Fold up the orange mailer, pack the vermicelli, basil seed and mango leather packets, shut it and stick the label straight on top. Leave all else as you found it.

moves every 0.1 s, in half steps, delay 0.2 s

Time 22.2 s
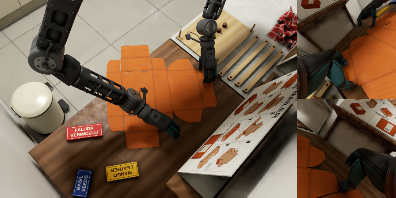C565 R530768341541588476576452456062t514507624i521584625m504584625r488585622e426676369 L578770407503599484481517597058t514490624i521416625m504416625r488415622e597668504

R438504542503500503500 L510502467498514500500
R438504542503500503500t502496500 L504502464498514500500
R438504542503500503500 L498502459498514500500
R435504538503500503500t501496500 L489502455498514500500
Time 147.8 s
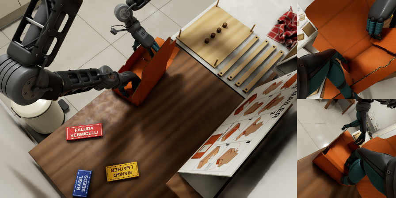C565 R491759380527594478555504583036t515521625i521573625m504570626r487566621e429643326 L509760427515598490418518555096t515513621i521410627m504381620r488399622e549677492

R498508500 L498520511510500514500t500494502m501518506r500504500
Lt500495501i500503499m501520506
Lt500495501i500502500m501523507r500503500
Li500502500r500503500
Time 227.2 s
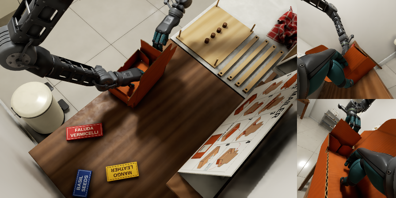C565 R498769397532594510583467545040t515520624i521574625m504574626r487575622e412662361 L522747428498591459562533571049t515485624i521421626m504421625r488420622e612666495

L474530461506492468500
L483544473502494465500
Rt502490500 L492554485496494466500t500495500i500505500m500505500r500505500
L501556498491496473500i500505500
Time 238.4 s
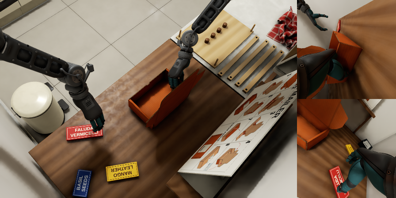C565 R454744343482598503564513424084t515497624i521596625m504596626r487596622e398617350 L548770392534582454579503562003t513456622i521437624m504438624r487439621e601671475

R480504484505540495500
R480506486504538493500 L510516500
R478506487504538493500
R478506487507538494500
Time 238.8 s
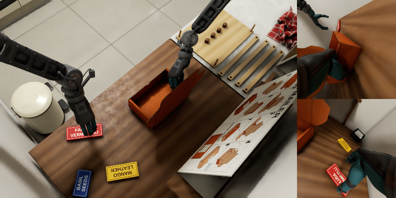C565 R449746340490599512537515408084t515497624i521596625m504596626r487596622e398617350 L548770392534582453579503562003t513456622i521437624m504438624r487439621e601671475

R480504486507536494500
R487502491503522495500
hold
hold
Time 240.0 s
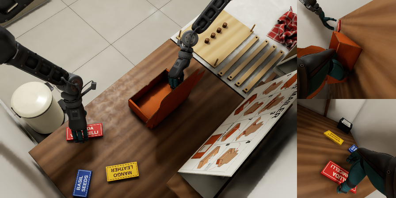C565 R445765338500600501516501401086t515496624i521597625m504597626r487598622e401638362 L548770392534582453579503562003t513456622i521437624m504438624r487439621e601671475

hold
hold
Rt500506500i500495500m500496500r500496500
hold
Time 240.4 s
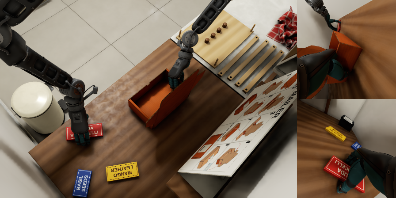C565 R445771338500600500516500401086t515496624i521597625m504597626r487598622e403642364 L548770392534582453579503562003t513456622i521437624m504438624r487439621e601671475

Rt500506500i500495500m500496500r500496500
Rt500506500i500495500m500495500r500496500
Rt500506500i500495500m500495500r500496500
Rt500506500i500495500m500495500r500496500
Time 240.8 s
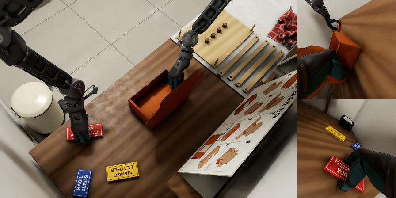C565 R445771338500600500516500401075t515503624i521592625m504593626r487594622e403642364 L548770392534582453579503562003t513456622i521437624m504438624r487439621e601671475

Rt500505500i500495500m500495500r500496500
Rt500505500i500495500m500495500r500496500
Rt500505500i500495500m500495500r500496500
Rt500504500i500495500m500495500r500495500
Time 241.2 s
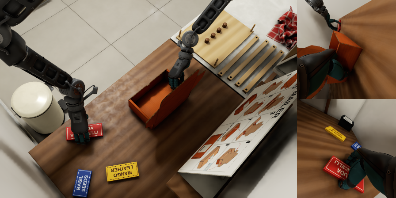C565 R445771338500600500516500401061t515509624i521585625m504586626r487589622e403642364 L548770391534582453579503562003t513456622i521437624m504438624r487439621e601671475

Rt500499500i500495500m500495500r500495500
Rt500501500i500499500m500499500r500492500
Rt500507500i500498500
Rt501515499i500496500m500499499
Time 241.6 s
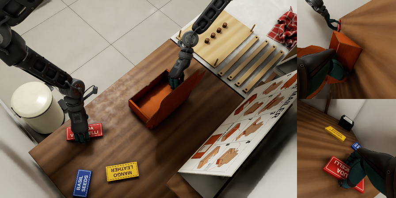C565 R445771338500600500516500401056t515510624i521581625m504581626r487583622e403642364 L548770391534582453579503562003t513456622i521437624m504438624r487439621e601671475

Rt501517499i500494500m500497499r500498499
Ri500493499m500496499
Rt500515498i500491499m500495499
hold
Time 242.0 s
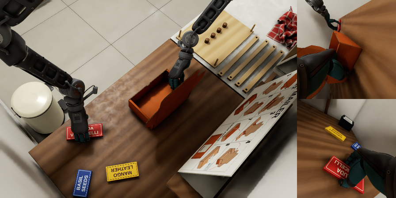C565 R445771338500600500516500401053t516513625i521581625m504582625r487581621e403642364 L548770391534582453579503562003t513456622i521437624m504438624r487439621e601671475

hold
hold
hold
R499500502
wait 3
R502458500513500503500t499515498
R511418502524498505500
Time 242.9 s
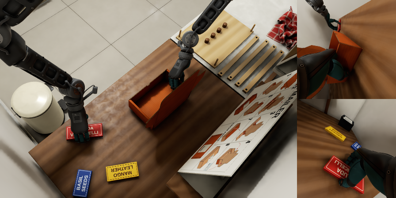C565 R445771338500600500516500401053t516513624i521581625m504581625r487581621e403642364 L548770391534582453579503562003t513456622i521437624m504438624r487439621e601671475

R533404508522490505500
R558418527515484503500
R573430538506480501500
R580438540502480500500
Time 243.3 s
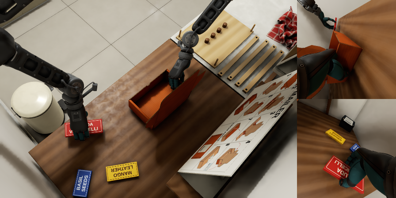C565 R451754341497599513521513403053t515513624i521581625m504581625r487581621e399627355 L548770391534582453579503562003t513455622i521437624m504438624r487438621e601671475

R587452545502478500500e508506492
R591464544502478501500
R595480545502478501500
R599492550502478500500
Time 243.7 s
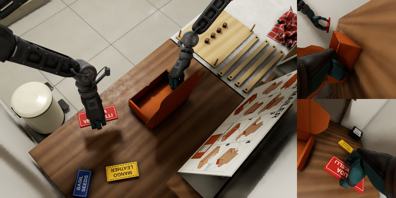C565 R468744349494599513536515408053t515513624i521581625m504581625r487581621e400627353 L548770391534582453579503562003t513456622i521437624m504438624r487438621e601671475

R601498552502478500500
R601498550502478500500
R601500550502478500500
R601500550500478500500e552572518
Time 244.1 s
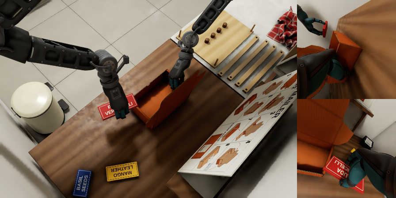C565 R486743358492599514548516414053t515513624i521581625m504581625r487581621e406641358 L548770391534582453579503562003t513455622i521437624m504438624r487438621e601671475

R601500552500478500500e560572516
R601500550502480500500e563568515
R592508548502480500500t498515498r501498500
R582520540497482497500
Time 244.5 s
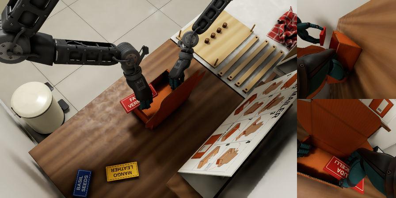C565 R507743368490599512561516422053t515513624i521581625m504581625r487581621e417656361 L548770391534582453579503562003t513455622i521437624m504438624r487438621e601671475

R552550528492488492500
R525578519489494488500
R504598509486498487500e525524535
R499600504486500485500e527524535
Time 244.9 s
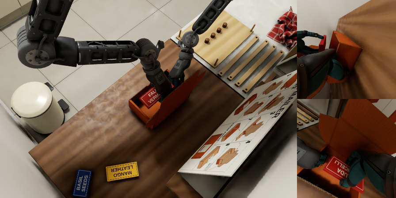C565 R521750375492599508569512429053t514513624i521581625m504582625r488581622e427665367 L548770391534582453579503562003t513455622i521437624m504438624r487438621e601671475

R497580503489500488500e525520527
R497554503t500511499i500494500m500496500r500498500
R500526500t500504500i500498500m500499500r500499500
Rt500499500i500501500m500501500r500501500
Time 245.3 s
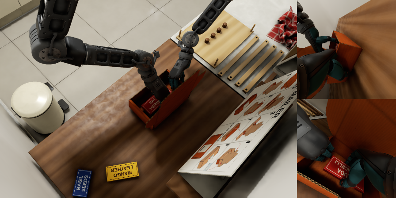C565 R522768376500600500570500429053t514513624i521581625m504582625r488581622e432669373 L548770391534582453579503562003t513455622i521437624m504438624r487438621e601671475

Rt500497500i500503500m500503500r500503500
R498500500t500495500i500505500m500505500r500506500
Rt500493500i500506500m500506500r500506500
Rt501495500i500503500m500503500
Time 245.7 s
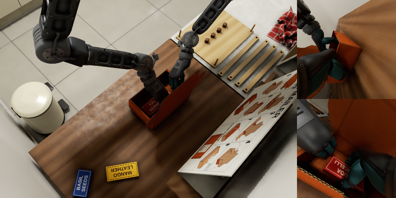C565 R522770376500600500570500429060t514510624i521584625m504585625r488584622e433670373 L548770391534582453579503562003t513456622i521437624m504438624r487438621e601671475

Rt501498500
hold
hold
R500454500
R500408500
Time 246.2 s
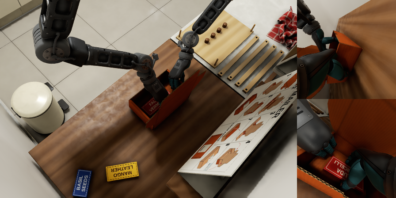C565 R522770376500600500570500429067t515506625i521587625m504588625r488588622e433670373 L548770391534582453579503562003t513456622i521437624m504438624r487438621e601671475

R496386499
R493394496t500494500i500507500m500506500r500506500e460468471
R480416476499494502500t500493500i500508500m500507500r500508500
R462444456495490505500
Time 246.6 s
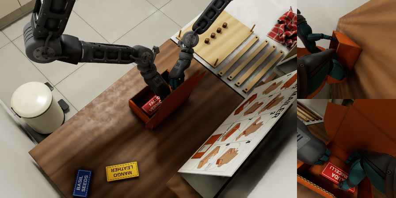C565 R521750375500600500570500429069t515505625i521589626m504589626r488589622e424664369 L548770391534582453579503562003t513455622i521437624m504438624r487438621e601671475

R445474433494484508500
R434492422492482510500
R427502411492480510500
R425506413492480510500e466430446
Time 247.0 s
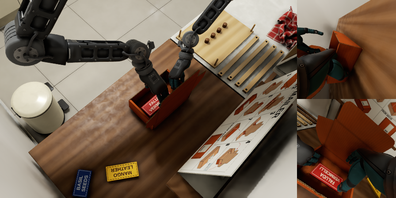C565 R513743365497600496576500435081t515499625i521595626m504595625r488596622e416653359 L548770391534582453579503562003t513456622i521437624m504438624r487438621e601671475

R427506411492478510500
R427504413492480510500
R427504413492480508500m500501500
R427504413492480508500
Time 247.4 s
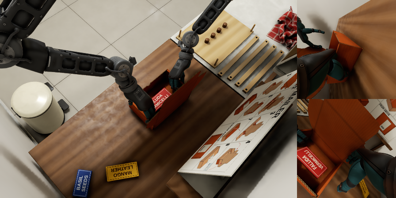C565 R498743347490599490585503447081t515499624i521595626m504595625r488596622e409639350 L548770391534582453579503562003t513456622i521437624m504438624r487438621e601671475

R427506411492480510500
R427506413492480510500
R428506415492480510500
R425504413492480510500
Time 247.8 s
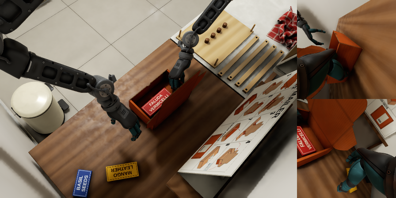C565 R481744326485597481592506461082t515499624i521595626m504595625r488596622e405628345 L548770391534582453579503562003t513456622i521437624m504438624r487438621e601671475

R425504413492480508500
R425504413492480508500
R428506415492480510500
R427506413492480510500
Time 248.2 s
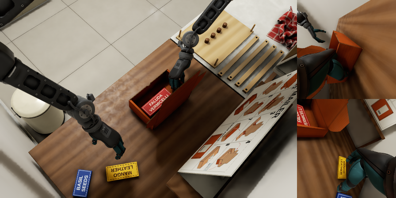C565 R467745310483595474596510472082t515499624i521595626m504595625r488596622e404622344 L548770391534582453579503562003t513456622i521437624m504438624r487438621e601671475

R425506413492480510500
R429504421492480510500
R455502449
R481502482
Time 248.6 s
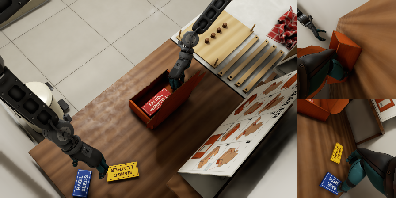C565 R452746291480592466598516486082t515499624i521595626m504595625r488596622e404622343 L548770391534582453579503562003t513456622i521437624m504438624r487438621e601671475

hold
hold
R500520502499498494500r500498500
R498540500499500486500t500505501i500498501m500499500
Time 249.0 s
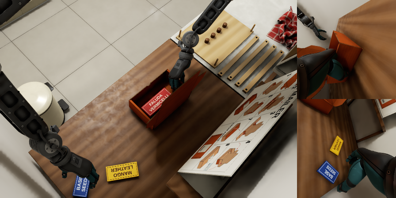C565 R448746287480591465598517489082t515499624i521595626m504595625r488596622e404622343 L549770391534582453579503562003t513456622i521437624m504438624r487438621e601671475

R491554506498502484500t501500500i500501500m501500500
R490552500496502484500t500505500i500497500m500499500
R492564502498500484500t500509500i500495500m500497500
R495574503499500486500t500514501i500492501m500496500
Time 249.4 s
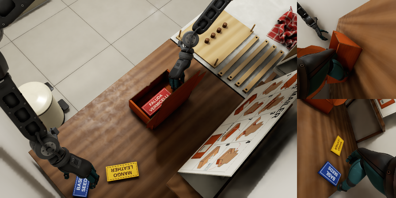C565 R448754287488592463599508489080t515501625i521595626m504595625r488594622e405637353 L549770391534582453579503562003t513456622i521437624m504438624r487438621e601671475

R499572502498502490500t500496500i500502500m500499500
R500558502t500491499i500504499m500501500
R500534502500500500500m500502500
hold
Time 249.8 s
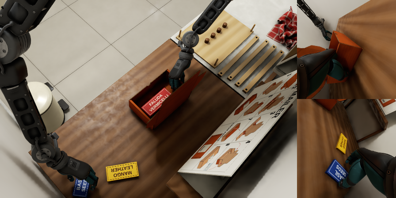C565 R447768287496593462599499488070t515507625i521591626m504592625r488594622e416653358 L549770391534582453579503562003t513456622i521437624m504438624r487438621e601671475

hold
Rt500506500i500494500m500495500r500495500
hold
Rt500506500i500494500m500495500r500495500
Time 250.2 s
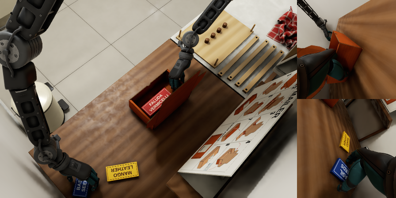C565 R447771287496593463599499489079t515500624i521594625m504594625r488594622e417654357 L549770391534582453579503562003t513456622i521437624m504438624r487438621e601671475

Rt500505500i500494500m500495500r500495500
Rt500505500i500494500m500495500r500495500
Rt500505500i500495500m500495500r500495500
Rt500505500i500495500m500495500r500495500
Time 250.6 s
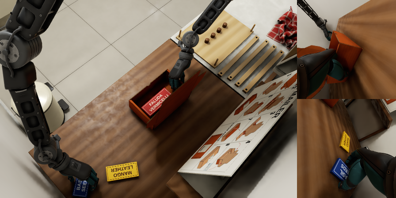C565 R447771287496593463599500489064t515507624i521585625m504587626r488587622e417654357 L549770391534582453579503562003t513456622i521437624m504438624r487438621e601671475

Rt500505500i500495500m500495500r500495500
Rt500504500i500495500m500495500r500495500
Rt500499500i501500500m500495500r500495500
Ri500501500m500495500r500495500
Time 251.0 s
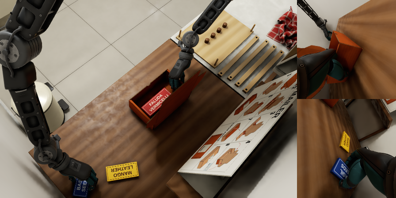C565 R447771287496593463599500489054t515512624i521580625m504581626r488581622e417654357 L549770391534582453579503562003t513456622i521437624m504438624r487438621e601671475

Rm500495500r500495500
Rt500502500i500499500m500499500
Rt500509500i500496500m500499499
Rt501512499i500494500m500498499
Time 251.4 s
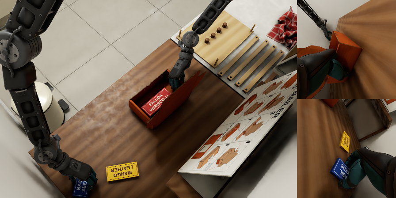C565 R447770287496593463599499489053t515510624i521581625m504576626r488575622e417654357 L549770391534582453579503562003t513456622i521437624m504438624r487438621e601671475

Rt501513499i500493499m500496499r499498500
Rt501513498i500492499m500496499
R500502500t501514498i500491499m500495499r500498500
Rt501515498i499490499m500494499
hold
R500494500500500502500
R502462501501500512500
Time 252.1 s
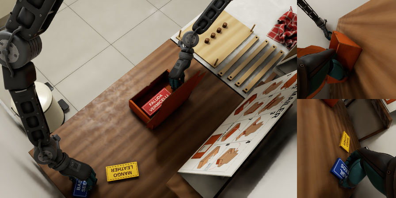C565 R447770287496593463599499489049t515513624i521579625m504576625r488572622e417654357 L549770391534582453579503562003t513456622i521437624m504438624r487438621e601671475

R509430504503502522500
R522418521503506522500t501511499i500492499m500495500r500495500
R542426545501510512500t500507499i500494499m500495500r500494500
R548442562501514506500t499498502i501499501m500497501
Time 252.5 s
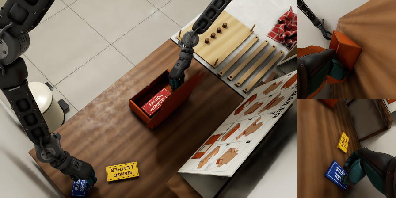C565 R448761288486592464599510488028t516527623i520570624m504570624r488571622e407638351 L549770391534582453579503562003t513456622i521437624m504438624r487438621e601671475

R531468542t499497502i501499501m500497501r500495500
R512488514t499498502m500497501r500495500
Rt500503500i500497500m500495500r500495500
Rt500504500i500496500m500495500r500495500
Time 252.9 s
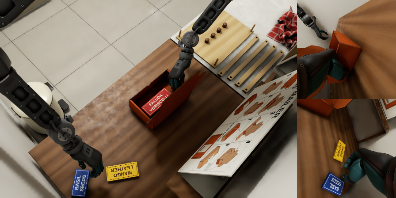C565 R455751297479591465597514481023t515528624i521566625m504566625r488564622e404628348 L549770391534582453579503562003t513456622i521437624m504438624r487438621e601671475

Rt500504500m500495500r500495500
Rt500504500i500496500m500495500r500495500 L500500500500500500500
Rt500504500i500496500m500495500r500495500
Rt500504500i500496500m500495500r500495500
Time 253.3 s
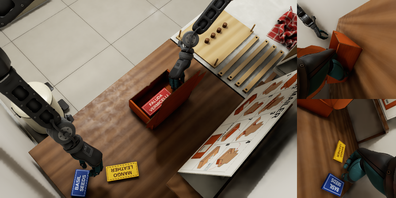C565 R455751297480592465597514481014t515532624i521562625m504560625r488558622e404628348 L549770391534582453579503562003t513456622i521437624m504438624r487438621e601670475

Rt500504500i500496500m500495500r500495500
Rt500504500i500496500m500495500
R500500500t500504500i500496500
R498502500t500490500i500509500m500514500r500515500
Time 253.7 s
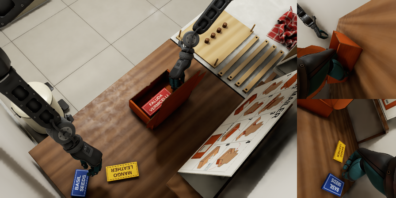C565 R455751297480592465597514481002t515538624i521557625m504553626r488551622e404628348 L549770391534582454579503562003t514456622i521437624m504438624r487438621e601671475

R495506497501502498500t499477500i500522500m500528501r500529501
R492508494505504497500t500466500i500534500m500532500r500532500
R492510494505504495500t500467500i500532500m500529500r500532499
R492510492505504495500m500521499r500520499 L498502500
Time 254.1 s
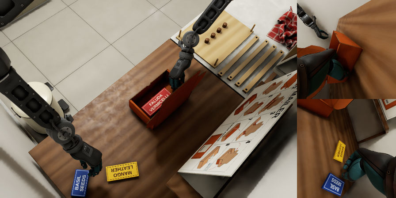C565 R455752296480592466597513480031t515524625i521570625m504571626r488571623e404629348 L549770391534582454579503562003t514456622i521437624m504438624r487438621e601670475

R491512496505504495500r500512499
R493508489505504495500
R492510494505504495500
R492510492505504495500
